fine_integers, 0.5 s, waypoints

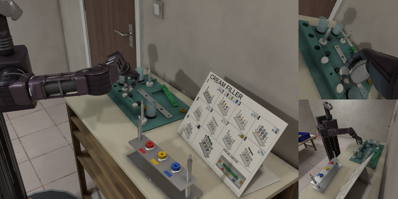R 532 80 131, 0 0 -100, 75 66 0, 19, tips 13 23 105, 20 55 105, 6 54 105, -8 34 52, -18 33 47. Base. Camera 317 -1225 862, 20 83 -52, 97 -23 -1
53224,7956,13056,-13027,-28585,-62,1931,1262,2286,10453,1956,5516,10530,558,5436,10509,-809,3353,5175,-1763,3275,4696,0,0,0

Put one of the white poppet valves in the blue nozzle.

54296,-4647,18056,-16372,-26769,2,373,1362,3335,10199,1920,4991,10379,459,4991,10313,-798,3442,4832,-1707,3326,4467,-16,41,2
